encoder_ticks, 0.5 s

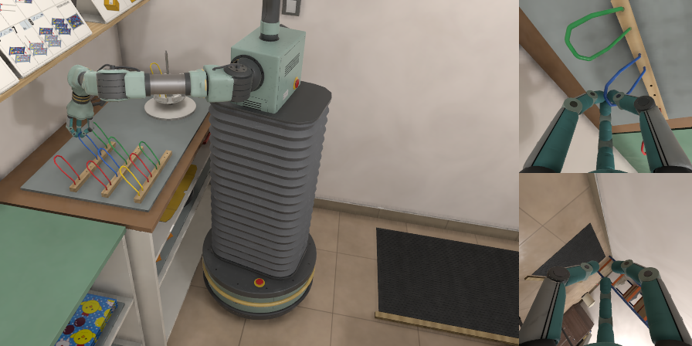R joints 18 28 -126 65 -139 76 10, -90 -395 471, -62 -54 -57, -38 -43 82, 22, tips 0 -19 146, 16 10 147, -16 10 147. L joints 96 42 -114 77 -113 72 -150, 632 336 889, 25 5 -97, -94 -20 -26, 3, tips 0 12 147, 7 -4 148, -7 -4 147. Torso joints 357. Base. Camera -494 1366 1781, 29 -75 -60, -92 -39 5
2248,2370,610,2783,464,2911,2161,22,0,-19,146,16,10,147,-16,10,147,3144,2528,753,2929,762,2872,337,3,0,12,147,7,-4,148,-7,-4,147,357,0,0,2048

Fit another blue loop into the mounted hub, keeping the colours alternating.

2248,2370,610,2782,464,2911,2161,22,0,-19,146,17,10,147,-17,10,147,3251,2568,752,3103,734,2986,509,0,0,4,144,0,0,143,-1,-1,142,357,0,0,2048
